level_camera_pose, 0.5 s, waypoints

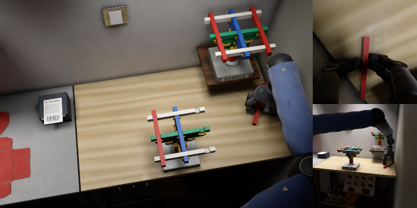R 422 1319 669, -5 100 3, -93 -6 35, 27, tips 0 -25 177, 15 24 178, -15 24 178. Base. Camera 1343, -1 88 47, 100 1 0
R605830417495600503407494535027t500500500i500500500m500500500 B500500500

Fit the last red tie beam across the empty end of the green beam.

R605830417495600502406494534015t500506500i500494500m500495500
